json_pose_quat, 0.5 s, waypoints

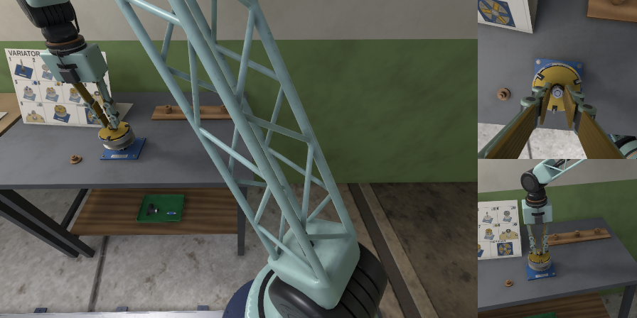R 807 172 140, 0 0 -100, -61 -79 0, 26. Base. Camera 44 163 607, 55 -40 -74, -59 -81 0
{"arm": {"position": [0.807, 0.172, 0.140], "rotation": [0.002, 0.947, -0.321, 0.000], "gripper": 0.026}, "base": [0.000, 0.000, 0.000]}

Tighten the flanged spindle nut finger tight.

{"arm": {"rotation": [0.002, 0.947, -0.322, 0.000], "gripper": 0.000}}
